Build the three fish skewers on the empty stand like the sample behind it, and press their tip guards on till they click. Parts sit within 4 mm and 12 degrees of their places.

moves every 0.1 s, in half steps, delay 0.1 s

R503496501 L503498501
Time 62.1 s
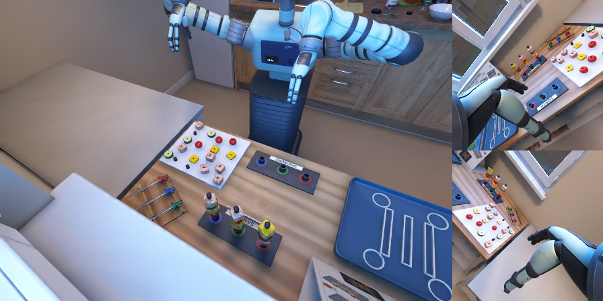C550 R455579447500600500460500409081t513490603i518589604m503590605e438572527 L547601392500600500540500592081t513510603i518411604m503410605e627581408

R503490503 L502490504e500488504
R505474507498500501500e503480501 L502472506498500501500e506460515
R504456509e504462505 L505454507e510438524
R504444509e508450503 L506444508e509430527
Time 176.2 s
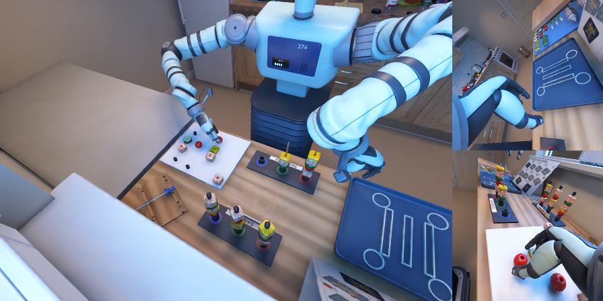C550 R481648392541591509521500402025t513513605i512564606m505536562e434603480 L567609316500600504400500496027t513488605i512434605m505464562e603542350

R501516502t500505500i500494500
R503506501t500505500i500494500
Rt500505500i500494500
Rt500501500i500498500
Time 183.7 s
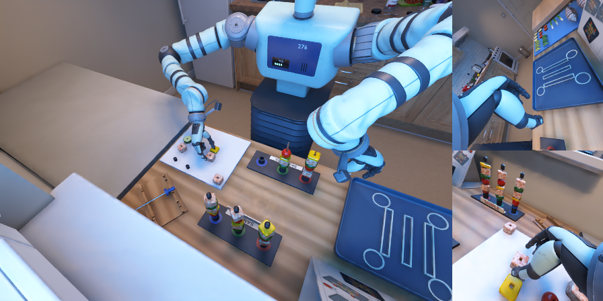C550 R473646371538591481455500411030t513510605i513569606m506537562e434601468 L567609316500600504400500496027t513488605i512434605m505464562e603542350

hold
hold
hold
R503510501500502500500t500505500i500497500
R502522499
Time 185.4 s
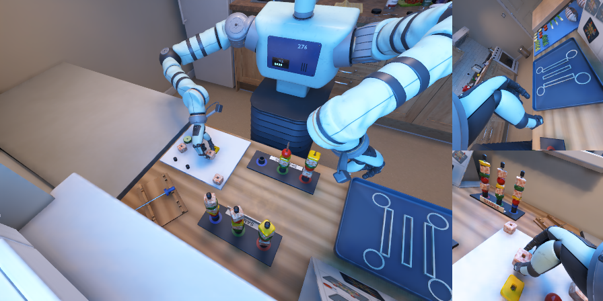C550 R474646371538591481454500411015t513519605i513555606m506537560e434602467 L567609316500600504400500496027t513488605i512434605m505464562e603542350

R567446485
R581444481t500509498m500500497
R589444480500502500500
R591444479
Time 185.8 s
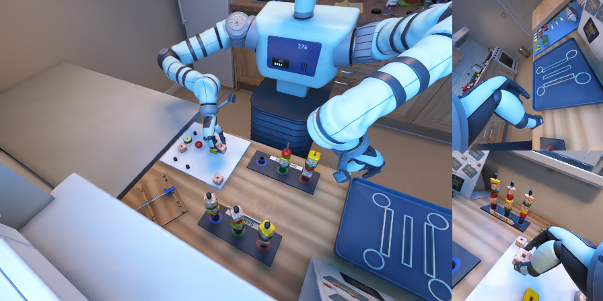C550 R487634367537591480453500412014t513519605i513556606m506537557e436600456 L567609316500600504400500496027t513488605i512434605m505464562e603542350

R591444479t501509498m500500498
R589444480500502500500
R589444480
R589444480m500501498
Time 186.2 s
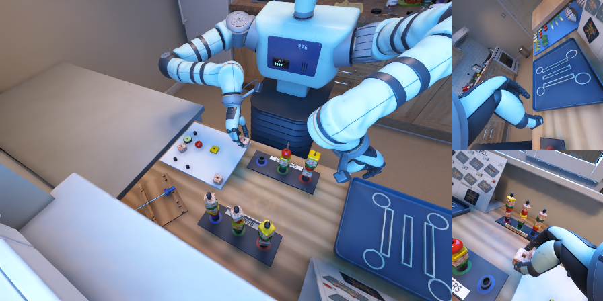C550 R510621362537591480451500413014t513520604i513556606m506537554e446592432 L567609316500600504400500496027t513488605i512434605m505464562e603542350

R594452480500502500500
R594462480
R582478483
R564490488497502499500
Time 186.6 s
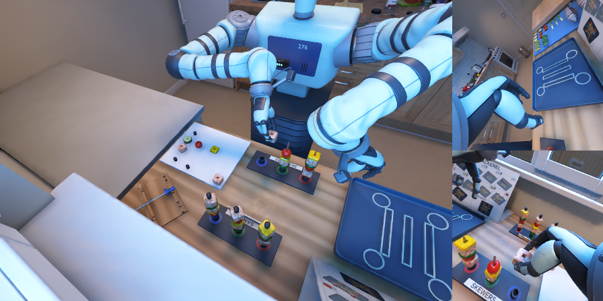C550 R528613358536591480450501413015t513520604i513556606m506538552e457585419 L567609316500600504400500496027t513488605i512434605m505464562e603542350

R541496494
R521498498
R507498501
hold
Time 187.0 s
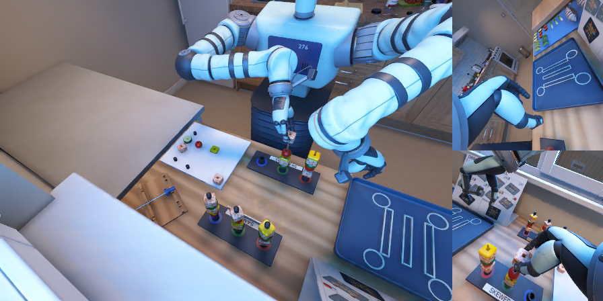C550 R538612355536591479449500414015t513520604i513556606m506538552e465583412 L567609316500600504400500496027t513488605i512434605m505464562e603542350

hold
hold
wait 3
R498496505
hold
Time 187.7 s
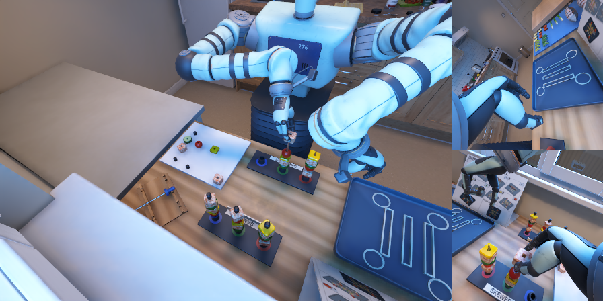C550 R538612355537590478450500414015t513520604i513556606m506538552e465583412 L567609316500600504400500496027t513488605i512434605m505464562e603542350

hold
hold
R500502500503498501500
R499508498504496500500
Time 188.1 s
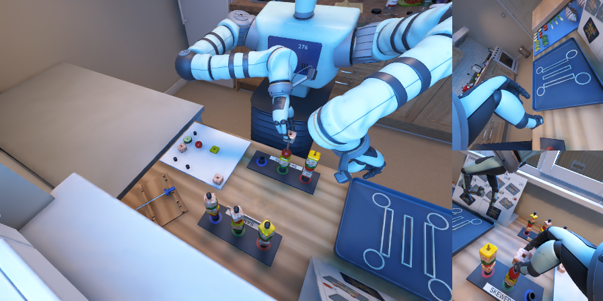C550 R538612356537591479450500414015t513520604i513556606m506538552e465583412 L567609316500600504400500496027t513488605i512434605m505464562e603542350

R500514500504496498500
R501516502
R499520503
R499522503
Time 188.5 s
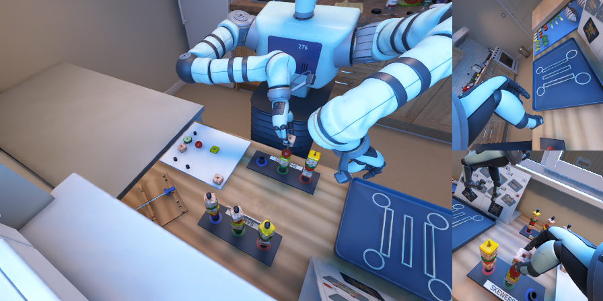C550 R538616355537591482452502412015t513520604i513556606m506538552e465585412 L567609316500600504400500496027t513488605i512434605m505464562e603542350

R500528504
R500532504
R501524502
R501514502
